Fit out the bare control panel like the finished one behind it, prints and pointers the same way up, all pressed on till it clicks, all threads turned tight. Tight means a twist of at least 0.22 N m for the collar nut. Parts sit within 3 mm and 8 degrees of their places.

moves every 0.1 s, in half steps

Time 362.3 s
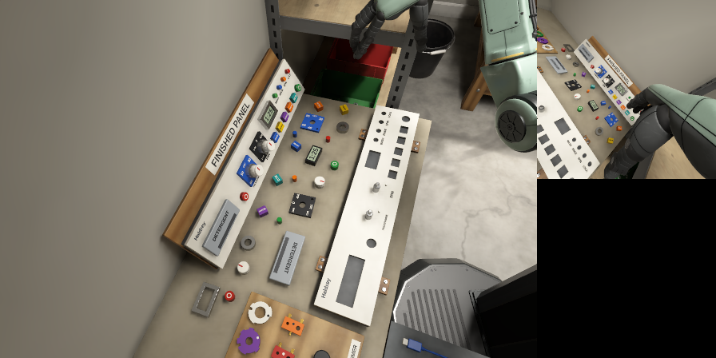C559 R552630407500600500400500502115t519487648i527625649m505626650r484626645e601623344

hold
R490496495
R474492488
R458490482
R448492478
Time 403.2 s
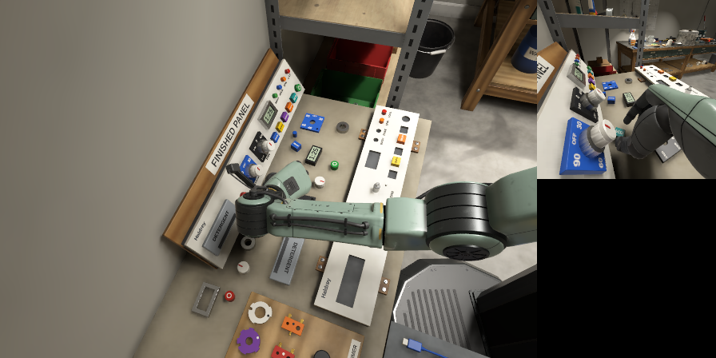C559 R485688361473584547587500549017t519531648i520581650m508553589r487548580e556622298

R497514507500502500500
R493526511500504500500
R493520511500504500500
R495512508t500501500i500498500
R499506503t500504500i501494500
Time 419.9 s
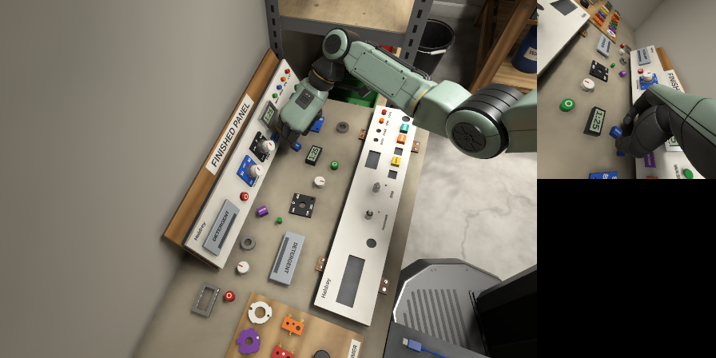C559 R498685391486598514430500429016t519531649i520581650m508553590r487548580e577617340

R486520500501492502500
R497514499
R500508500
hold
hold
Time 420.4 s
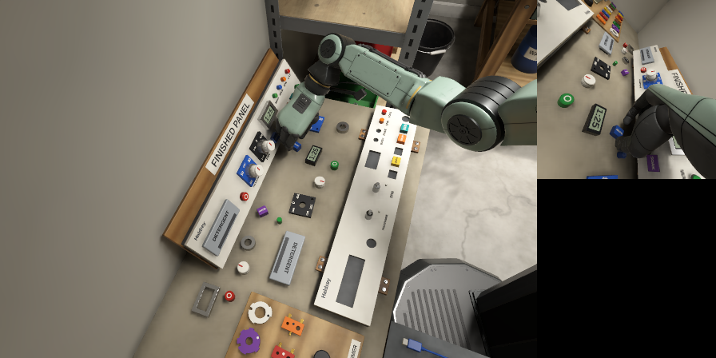C559 R497688391485598514431500428016t519531649i520581650m508553590r487548580e574614342

R499514503
R499524503
R500520500
R500514500t500503500i500497500
R500508500t500506500i500494500
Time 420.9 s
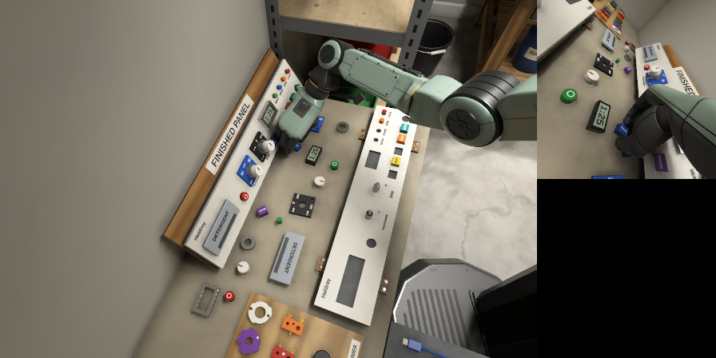C559 R497692392485598514431500427016t519532649i520580650m508553590r487548579e573613343

Rt500506500i500494500
Rt500505500i501493500
Rt500505500i501495500
Rt500502499i500497499
Rt501506498i501494498m500500498r500501498
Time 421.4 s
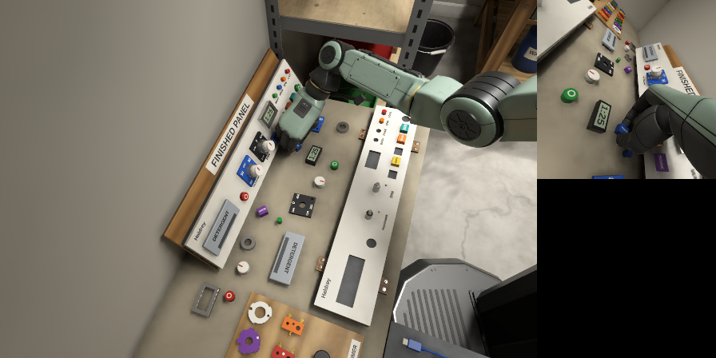C559 R497692392484598514431500427007t519538649i521574651m508553590r487548579e574613343

Rt501509497i501490497m500499496r500500496
Rt501510497
R498498501t501510497i502489497m500500496r500500497
R500490500m500500496r500500497
R502478499500502500500t501508498i501491497m500500496r500500497
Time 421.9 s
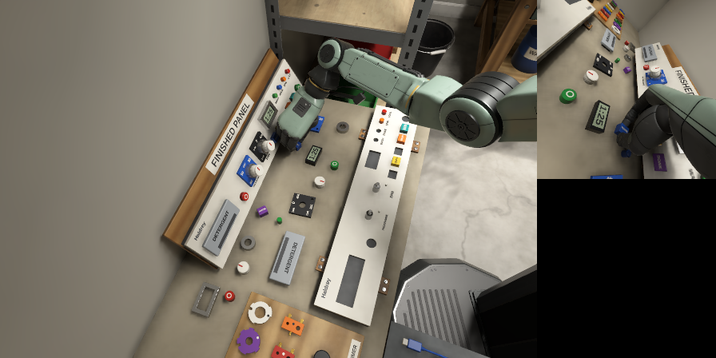C559 R497691392485598514431500428005t519539648i521573650m508552583r487548574e574613343

R507470496500504500500t501505499i501494498m500500496r500501497
R517468489500510500500t501504499i501496498m500500496r500501497
R526470486500516500500t501506499i501495499m500501497r500501498
R537478479500520500500t501507498i501493498r500501498
R543482475500524500500t501508498i501492498m500501498
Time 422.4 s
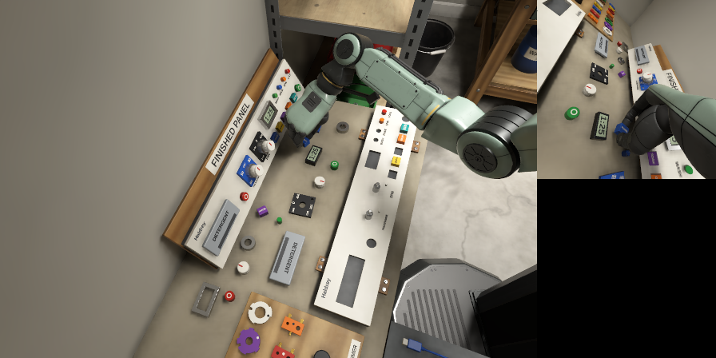C559 R504683388487598517422500438006t520539648i522573650m508553579r487550570e582624334

R551488472499530498500t501509498i501490497r500501498
R560494467499534498500t501510498i501489497m500501498r500501498
R566496463500538500500
R571498460500542500500t501510497r500501499
R575500457500544500500m500500499
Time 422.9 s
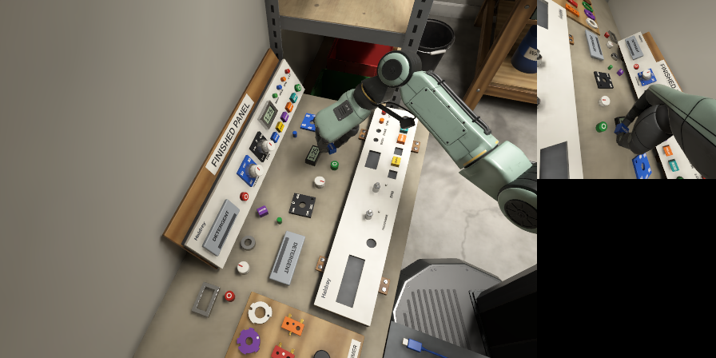C559 R520681380493598520406500465006t520539649i521573650m508554576r487551568e599637313

R579500457500546500500
R585500455500550500500
R590500452500552500500
R593500448499554498500
R586502453499550498500
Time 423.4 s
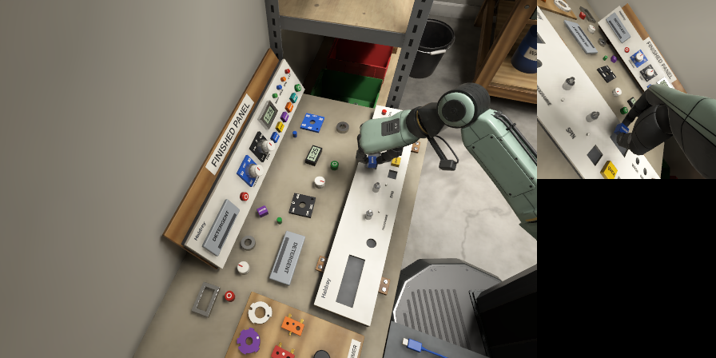C559 R547681365503598520402499518006t519539648i521573650m508554576r487552567e618643285

R574504463502542499500
R552508474502530499500
R533512484499520498500
R515514493t501509498i501492498
R503512498t501508498i501493498
